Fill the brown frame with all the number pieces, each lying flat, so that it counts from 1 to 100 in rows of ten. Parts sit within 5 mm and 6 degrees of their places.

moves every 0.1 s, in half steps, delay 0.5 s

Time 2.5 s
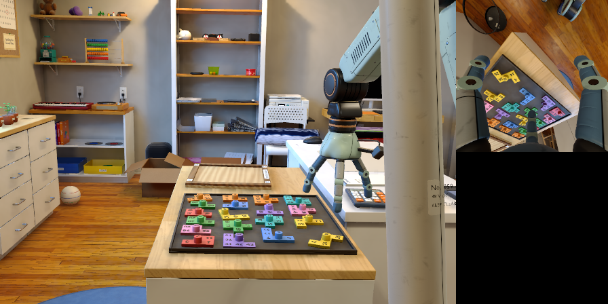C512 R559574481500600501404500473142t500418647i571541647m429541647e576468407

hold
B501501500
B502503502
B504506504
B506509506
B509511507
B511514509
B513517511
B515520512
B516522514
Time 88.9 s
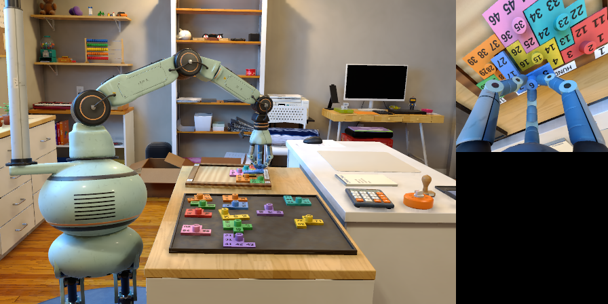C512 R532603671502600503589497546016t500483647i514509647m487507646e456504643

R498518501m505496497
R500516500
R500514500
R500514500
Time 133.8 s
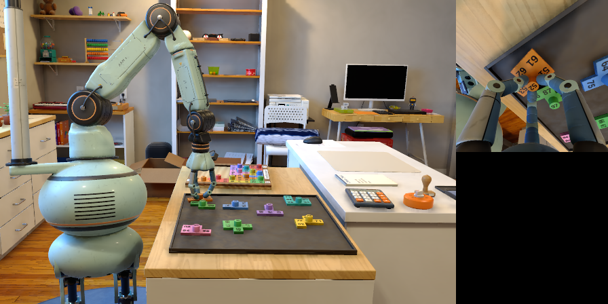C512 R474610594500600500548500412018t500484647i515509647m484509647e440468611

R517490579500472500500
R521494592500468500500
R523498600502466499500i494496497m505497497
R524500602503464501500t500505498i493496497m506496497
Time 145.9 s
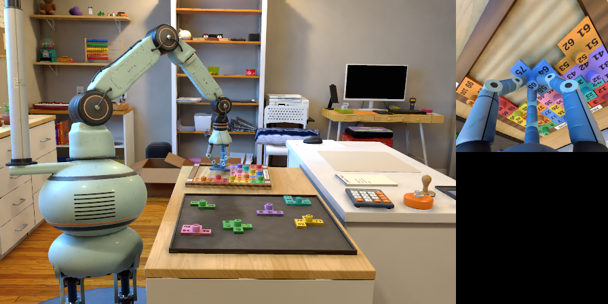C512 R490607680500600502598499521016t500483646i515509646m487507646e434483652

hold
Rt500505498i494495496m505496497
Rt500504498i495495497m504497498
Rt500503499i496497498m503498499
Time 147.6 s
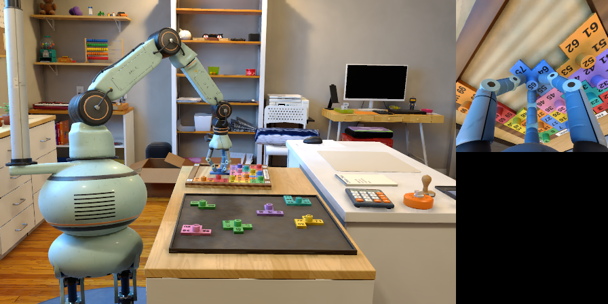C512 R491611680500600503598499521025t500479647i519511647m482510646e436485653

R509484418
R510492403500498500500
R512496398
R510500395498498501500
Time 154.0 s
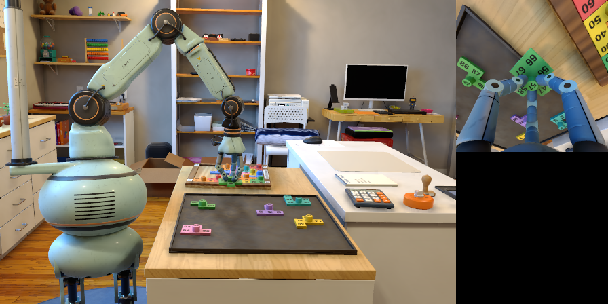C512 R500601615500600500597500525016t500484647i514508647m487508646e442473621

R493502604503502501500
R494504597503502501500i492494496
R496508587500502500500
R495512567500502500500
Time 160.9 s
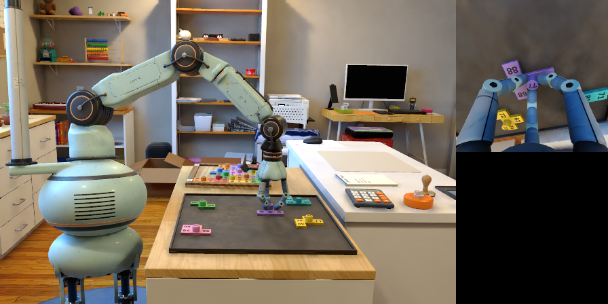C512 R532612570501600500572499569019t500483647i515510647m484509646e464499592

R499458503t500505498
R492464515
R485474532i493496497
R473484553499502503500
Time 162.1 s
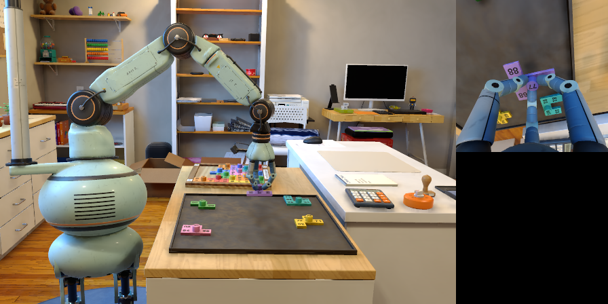C512 R521601591500600500573500568016t500484647i514509646m486508646e455484606

R452500593
R454500592
R454500592
R453500590
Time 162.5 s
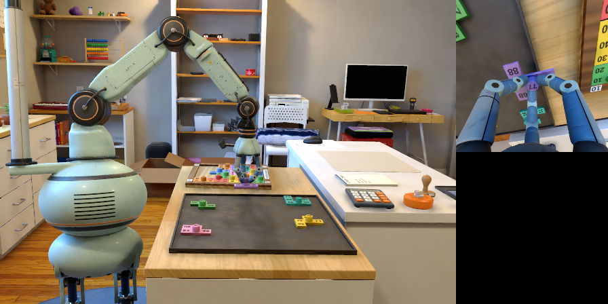C512 R511601611500600500573500569016t500485646i514509646m486508646e448478618

R454498592
R454500592
R453502590
R457504584
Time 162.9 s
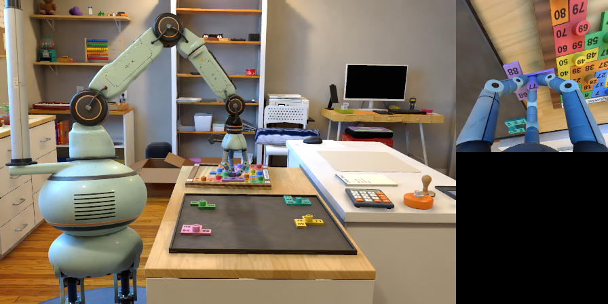C512 R501601632500600499574500568016t500485646i514509646m486508646e441475630

R461506579501502502500
R469510560
R479514539
R490510521
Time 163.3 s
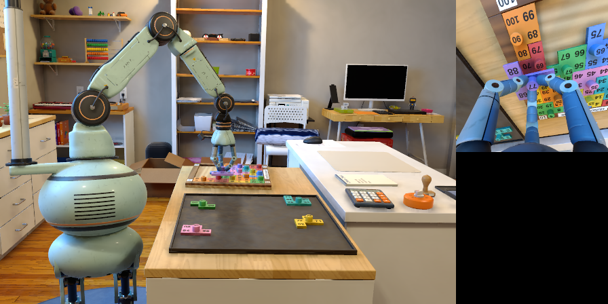C512 R491601652500600499574500568016t500485646i514509646m486508646e434474640

hold
R500500500502500499500
hold
hold
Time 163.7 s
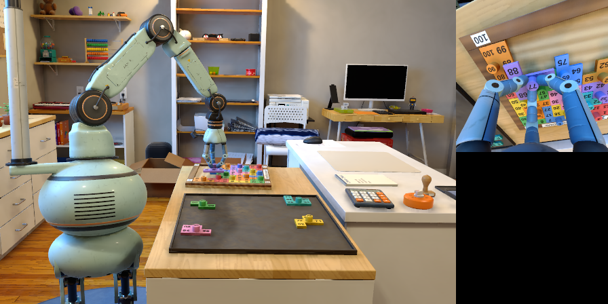C512 R484603665500600499574501567016t500485646i514509646m486508646e430475645

R498500501496502506500
R496502502494504510500
R496508502
R497516499
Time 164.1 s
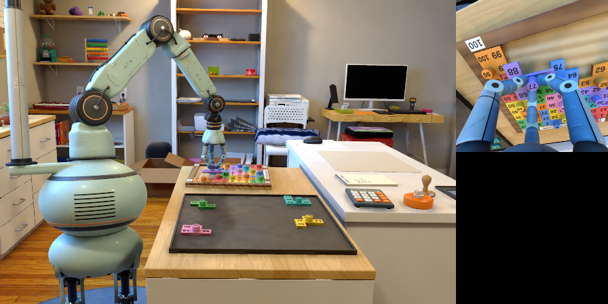C512 R483604667500600500574500567016t500485646i514509646m486508646e430475647

R500518500498500501500
R500518500
R500516500
R500514500
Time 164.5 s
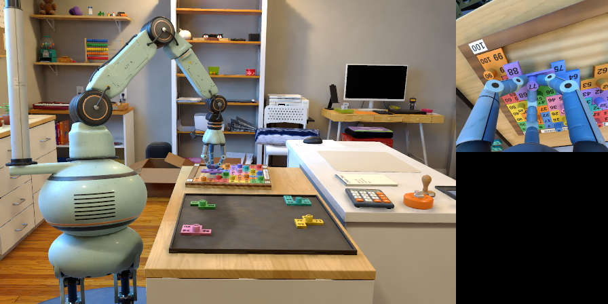C512 R483604667496600497575505566016t500485646i514509646m486508646e431477648

R503512501
R504512500500498500500
hold
hold
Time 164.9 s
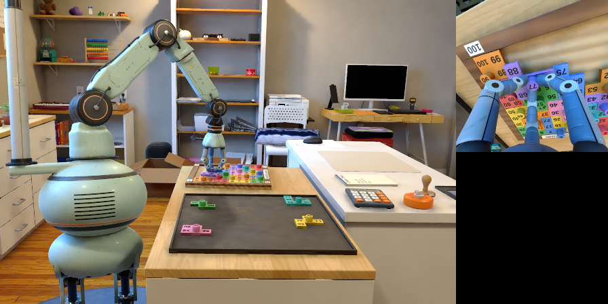C512 R482608667495600497575506566016t500485646i514509646m486508646e433479649

hold
Rt500503499i495497498m504499498
Rt500499500i499500500m501500500
Rt500498500i502501500m498501500
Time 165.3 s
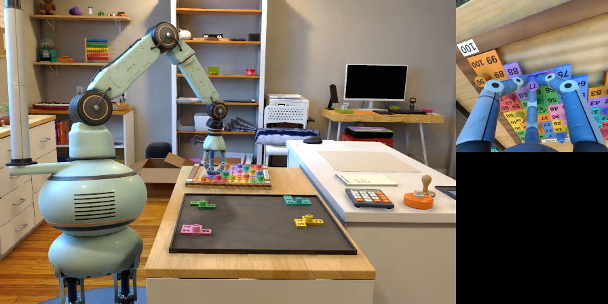C512 R483610667495600497575506566016t500485646i514509646m486508646e434481650

Rt500496500i504502500m496502500
hold
Rt500497500
Rt500498500
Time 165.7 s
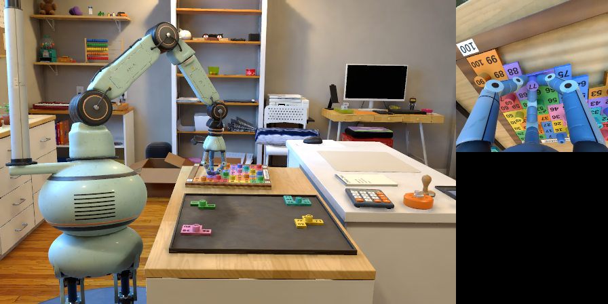C512 R483610667495600497575506566017t500484647i515509647m486509646e434481650

Rm499500500
R500490500t500499500
R500470500
R499460489t500496500i503501500m497502501
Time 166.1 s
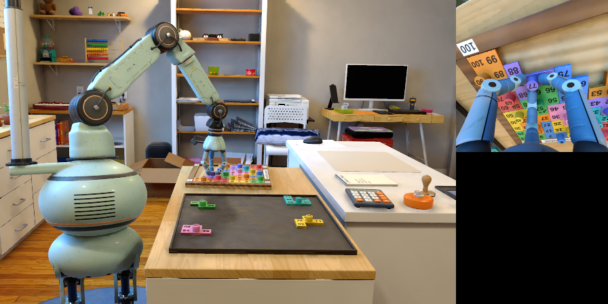C512 R483610667495600497575506566025t500480647i518511647m482511646e434481650

R497462472
R498472450502500499500m497502500
R497482426502498499500
R496490406
R495496395499498498500
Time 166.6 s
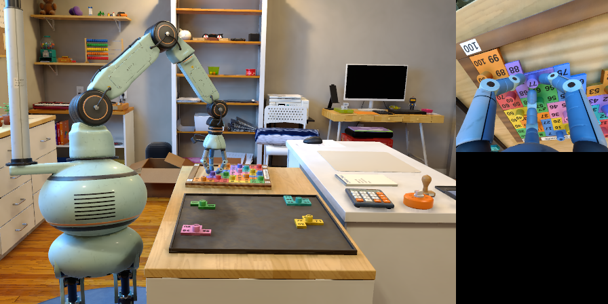C512 R483606666495600497575506566027t500478647i519511647m482511646e432478648

R494498392501498497500
R494500392
R494500389499498498500
R495500391499498498500
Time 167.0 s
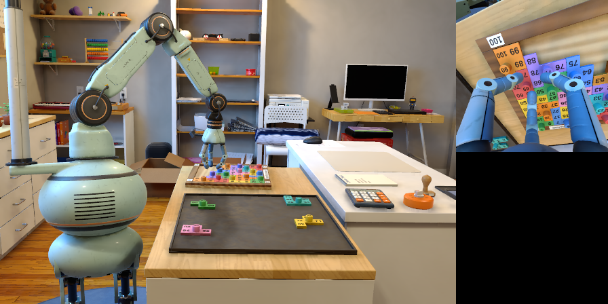C512 R482601654496600498574504567034t500475647i521512647m478513646e430471640

R494500392499498498500
R494500392
R495502391499498498500
R495502391
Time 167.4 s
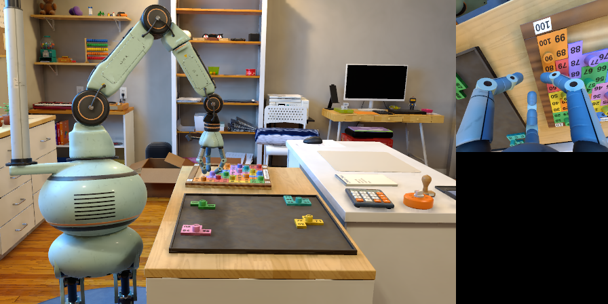C512 R481601630497600499573503568034t500475647i521512647m478513646e432467629

R494504394500498500500
R496508402500498500500
R497514417499498498500
R497520439
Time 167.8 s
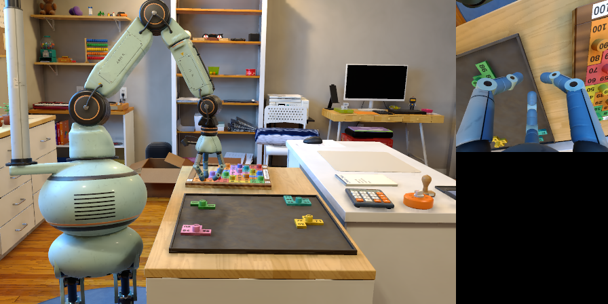C512 R480600609499600499573502569034t500475647i521512647m478513646e433466619

R498516463
R501508484
R501502497
hold
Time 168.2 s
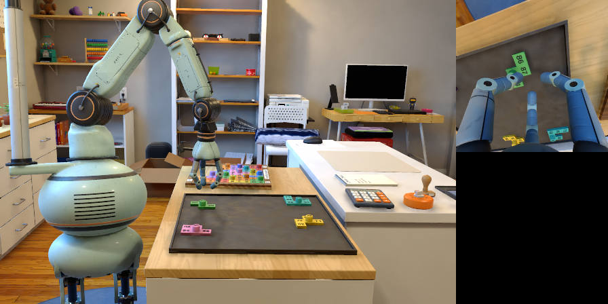C512 R478602583499600500571500570034t500475647i521512647m478513646e437466603

hold
hold
R498516501i499499500
R496532502t500504499i495497498m504497499
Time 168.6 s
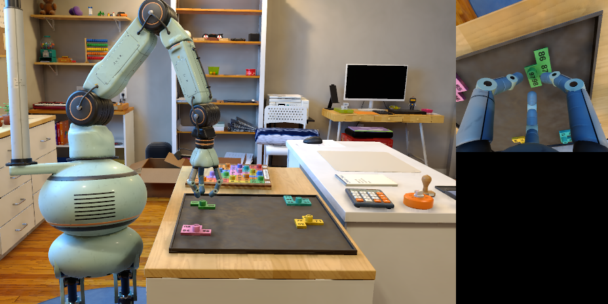C512 R478605576500600500571500570034t500475647i521512647m478513646e439468599

R498536501t500505500i495497500m504498500
R500530500t500505500
R500518500t500504501i497498501m503498501
Rt500505500i496497500m503498500
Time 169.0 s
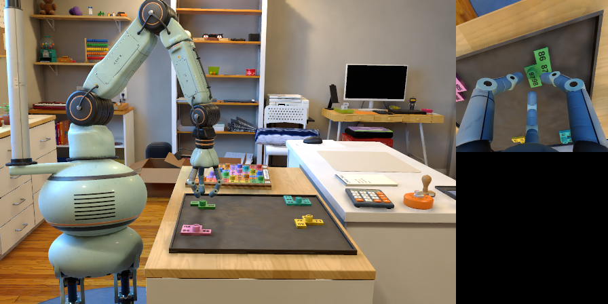C512 R478605577500600500571500570034t500475647i521512647m478513646e440468599

Rt500505500i495497500m504497500
R500498500t500501500i499499500m504497500
R502488499m504498500
R500476500t500502499i498498499m501500500
